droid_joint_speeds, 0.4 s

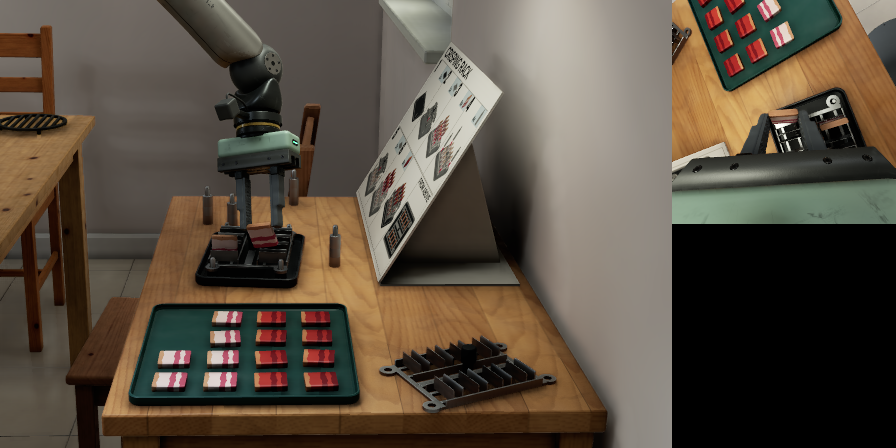R joints -19 45 3 92 -35 57 -23, 580 93 93, 4 -47 -88, -92 33 -22, 37. Torso joints 582. Base. Camera 600 -1338 564, 6 95 -31, 100 -5 2

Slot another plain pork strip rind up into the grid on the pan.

[-0.17, 0.38, 0.02, -0.56, -0.10, 0.65, -0.41, 0.68, 0.000, 0.000, 0.000, 0.000]
